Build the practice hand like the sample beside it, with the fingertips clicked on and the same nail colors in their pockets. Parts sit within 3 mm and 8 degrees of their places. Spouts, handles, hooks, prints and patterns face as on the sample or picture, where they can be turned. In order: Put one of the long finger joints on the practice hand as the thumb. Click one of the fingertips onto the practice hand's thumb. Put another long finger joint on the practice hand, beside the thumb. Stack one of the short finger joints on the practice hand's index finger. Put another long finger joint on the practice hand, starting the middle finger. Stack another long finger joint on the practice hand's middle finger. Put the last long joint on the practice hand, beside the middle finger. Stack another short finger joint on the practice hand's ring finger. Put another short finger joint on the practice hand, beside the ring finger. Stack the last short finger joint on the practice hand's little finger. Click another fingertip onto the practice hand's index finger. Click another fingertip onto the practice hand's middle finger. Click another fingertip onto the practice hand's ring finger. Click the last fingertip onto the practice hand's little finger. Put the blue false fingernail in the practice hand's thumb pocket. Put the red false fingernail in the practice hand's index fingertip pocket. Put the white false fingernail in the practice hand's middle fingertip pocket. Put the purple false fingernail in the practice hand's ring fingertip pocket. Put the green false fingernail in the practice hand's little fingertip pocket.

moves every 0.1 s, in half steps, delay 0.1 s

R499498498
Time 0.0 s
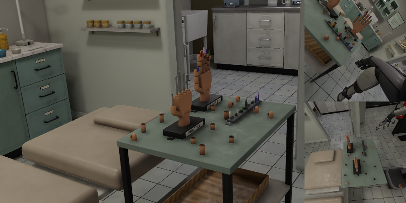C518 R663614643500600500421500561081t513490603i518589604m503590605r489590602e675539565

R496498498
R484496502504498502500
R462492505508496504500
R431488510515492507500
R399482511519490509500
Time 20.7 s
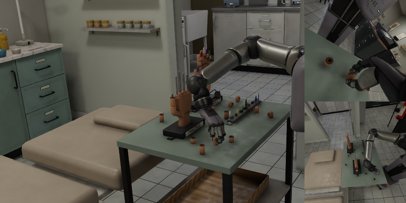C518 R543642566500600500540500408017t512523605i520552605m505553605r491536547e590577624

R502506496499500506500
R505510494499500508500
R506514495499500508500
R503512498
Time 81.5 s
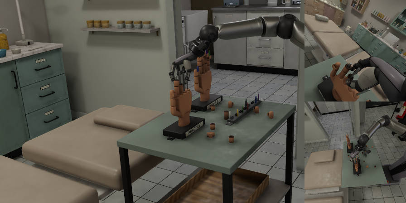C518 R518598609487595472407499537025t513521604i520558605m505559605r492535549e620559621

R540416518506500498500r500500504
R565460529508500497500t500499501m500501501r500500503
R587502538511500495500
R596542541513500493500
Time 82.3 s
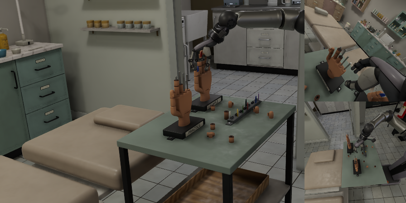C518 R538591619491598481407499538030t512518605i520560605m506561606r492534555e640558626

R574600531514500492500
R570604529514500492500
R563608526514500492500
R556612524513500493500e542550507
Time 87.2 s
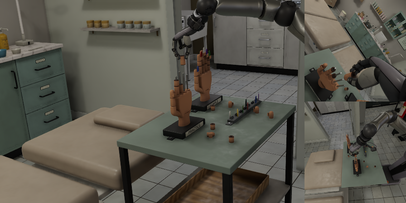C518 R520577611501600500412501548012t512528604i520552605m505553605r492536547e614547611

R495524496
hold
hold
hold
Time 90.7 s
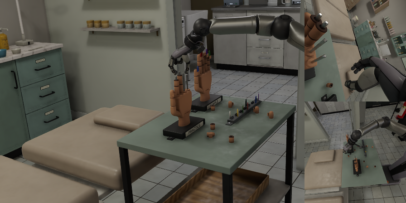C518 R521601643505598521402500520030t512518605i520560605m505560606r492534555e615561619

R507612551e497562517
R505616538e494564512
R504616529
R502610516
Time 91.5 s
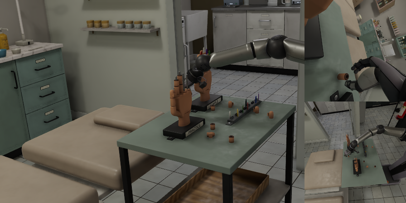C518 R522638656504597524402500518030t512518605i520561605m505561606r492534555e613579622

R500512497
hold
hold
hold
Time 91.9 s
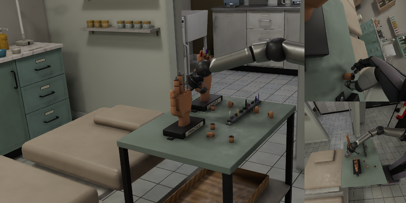C518 R522642656504597524402500517030t512518605i520561605m505561606r492534555e612581622

hold
hold
hold
R502496496
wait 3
R500500497t501506500i500497501m500495500
Rt501512500i500489501m500488500
Rt500510500i500488500
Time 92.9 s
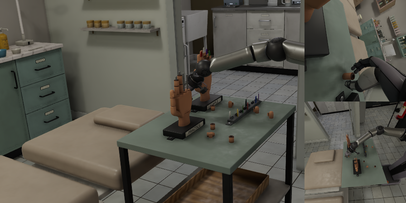C518 R522642656504597524402500517028t512519605i520560605m505560606r492534555e613581622

Ri500492499m500494499
Rt500503499i500498499m500499499
Rt501508497i499498499m500498498r500500499
Rt502511496i499497499m500497498r500500497
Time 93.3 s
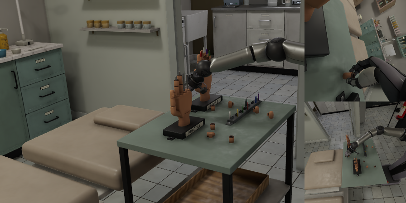C518 R522642656504597524402500517013t512526606i520551606m505551606r492534555e613581622

R500496497i499495498m500496498
R500478497t501510497i499494498m500494498
R499454496i499493498r500500498
R500420490500502500500r500500498e510464503
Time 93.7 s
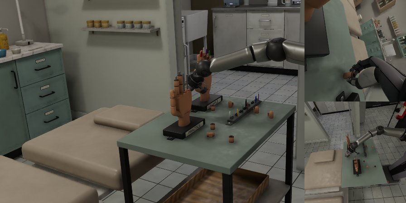C518 R522642656504597524402500517011t513528604i520552605m505552605r492534552e613580622

R499396481500506500500t500510497r500500498e513452501
R498380467500512500500t500511497r500500498e513444498
R499378454500514500500r500500498
R498378442502518499500r500501498
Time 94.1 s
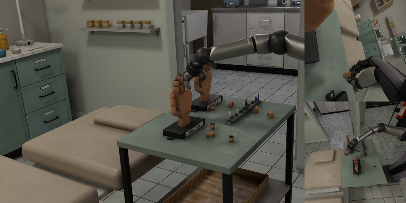C518 R522626653505597523402500521011t513528604i520551605m505551605r492534550e615573622

R496382434502518499500t501512496
R496386426502520499500r500501499
R496392419500520500500r500501499
R497396414500520500500t501512496i499493498m500494497e489444468
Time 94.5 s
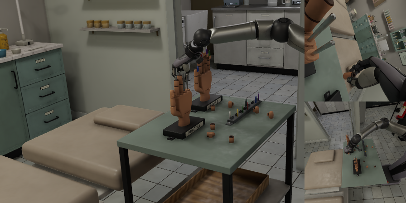C518 R522606643508597523405500531011t513528604i520551605m505551605r492535548e615561619

R496398409500520500500r500501499
R495404405500518500500t501513496
R495412405500516500500i498493498
R496434409500512500500
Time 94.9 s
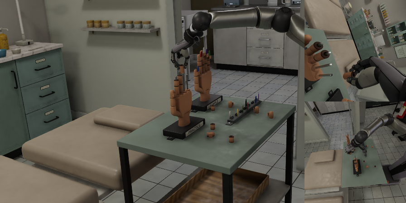C518 R521589628510597522409500542010t513528604i521551606m506551605r492536547e613551613

R497460421500510500500
R499494447
R499520471e493504497
R501524492
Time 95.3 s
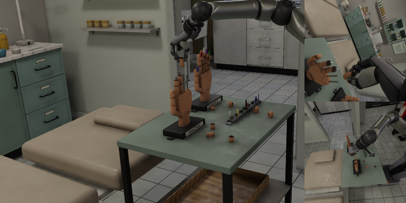C518 R520580614511597521412500548011t513528604i520551606m506551605r492536547e611545606

hold
hold
hold
hold
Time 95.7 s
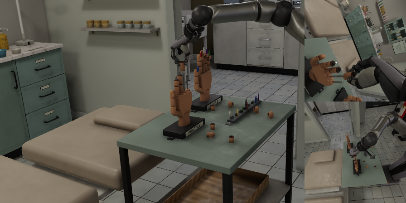C518 R521584614511597521412500548011t513528604i520551606m506551605r492536547e611546607

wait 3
R500500497
hold
hold
R503506500489502505500
R504512502481502511500
R505524504481500511500
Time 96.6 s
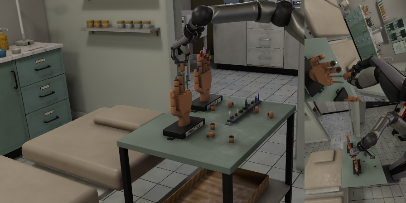C518 R521584614511597520412500548011t513528604i520551606m506551605r492536547e611546608

R503534500
R500550497
R499564496e499522516
R500568497e499524516
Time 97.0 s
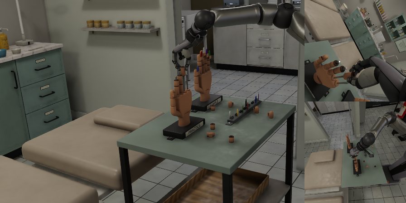C518 R521590614506599512412500548011t513528604i520551606m506551605r492536547e613549611

R502564499e498524514
R502552499e497518510
R500540497e497514507
R500522497t502513495m499494498
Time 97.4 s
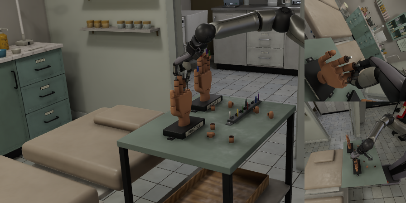C518 R521601614506599512412500548011t513528604i520551606m506551605r492536547e613552614

hold
R500502497
hold
hold
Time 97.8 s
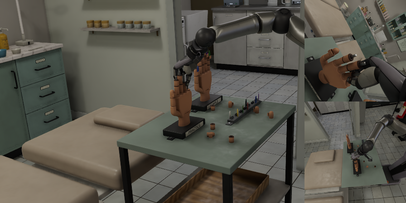C518 R521604614506599512412499548010t513528604i520551606m505551605r492536547e613553614

Rt501507498i499496499m500497499
R500500497t500501500i501500500m500500501
R500498497t500499500i500502500m500502500
R500496497t500497500i500503500m500503500
R499480498t500496500i499504500m500504500
R500458497t500492500i500509500m500508500r500499502
R503426493i500507500r500499504
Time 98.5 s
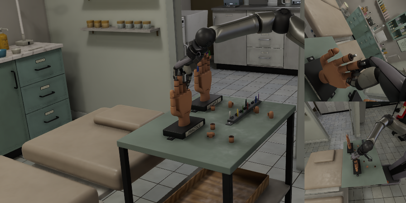C518 R521603614506599512412500548016t513525604i520554606m505554605r492536547e613553614

R509406489498502501500r500499504e511470487
R525412472m501502500r500499505e521468492
R542438455498502501500r500499505e533470498
R560480437497502502500e542476507
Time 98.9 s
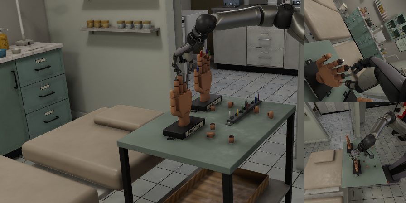C518 R522590613506599511413500549029t513519604i520561606m505560605r492535551e615548612

R571518424497504502500i500499499e547484513
R573550420494504502500
R573570423494504502500
R568582427494504502500
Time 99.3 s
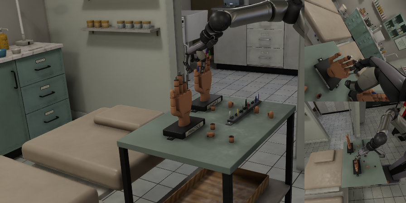C518 R533590601504599509414499550029t513518604i520560605m506560605r492534555e622545614

R566590430494504502500e514512512
R561594434494506502500e502518513
R557598439494506502500
R552602443494504502500
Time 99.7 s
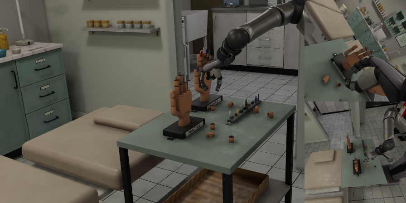C518 R545605589503600506415499552029t513518604i520560605m506560605r492534555e626546616

R549606445494504502500
R544612451494504502500e462538505
R538612458e455546506
R528606470497502502500e455554506
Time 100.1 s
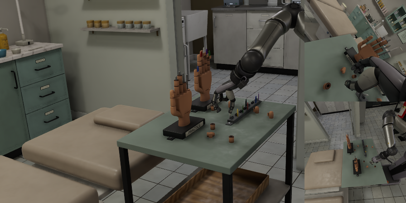C518 R553623580501600502416500555029t513518604i520560605m506560605r492534555e621550617

R518596480497502502500
R507576490
R504556495
R500532497
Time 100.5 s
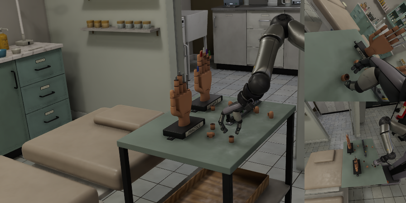C518 R557639576500600500417500556029t513518604i520560605m506560605r492534555e614559617

hold
hold
hold
R499500498t500503500i500497500m500496500
Rt500511500i500489500m500488500
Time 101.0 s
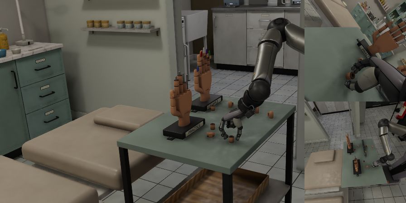C518 R557645576500600500417500556029t513518604i520560605m506560605r492534555e612562617

R499502498t500511500
Rt500502500i500498500m500499499
Rt500505498i499499499m500498498
Rt501510497i499498499m499496498r500500498
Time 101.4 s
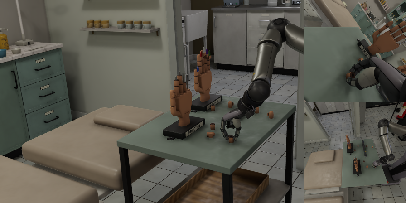C518 R557645576500600500417500556014t513526605i520552605m506552606r492534555e612562617

Rt501512496i499495498m499494498
R499494498t501510497r500500497
R499478498i499494498m500495498
R499456498r500500498
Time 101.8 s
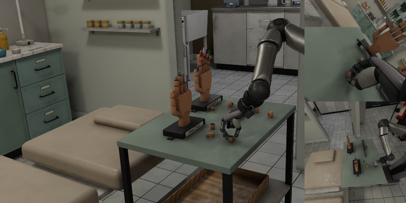C518 R557645576500600500417500556011t513528603i520552604m505551605r492534553e611562617

R495428504i499495499r500500498
R490404510500498500500t500509497r500500498
R478388521e555452505
R468384531500496500500m500495498r500500498
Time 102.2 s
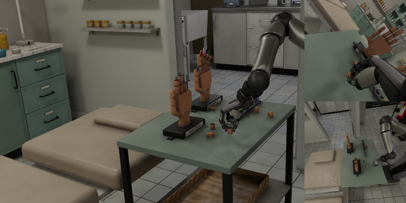C518 R556635576500600500417500556011t513528604i520552605m505551605r492534551e616556617

R459388542500496500500
R452392549500496500500
R447396553500496500500r500501499
R442400556500494500500e518486497
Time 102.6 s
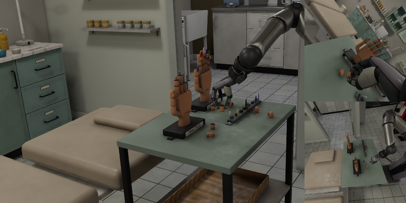C518 R551618582500600500416500554011t513528604i520552605m505551605r492534549e625549618

R440404560e505492496
R438408564500494500500e495496496
R435414567t499509498r500501499e484496492
R431418569501496502500e473496487
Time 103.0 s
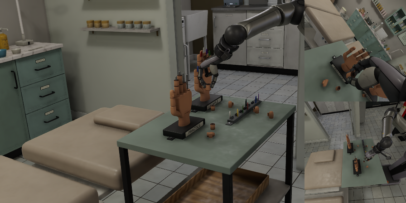C518 R540599594500600500414500552011t513528604i520552605m505551605r492535548e627547617

R428424571503496500500e461500484
R429432573501496502500e456504483
R436454566e454510484
R447478556501498502500e459514488
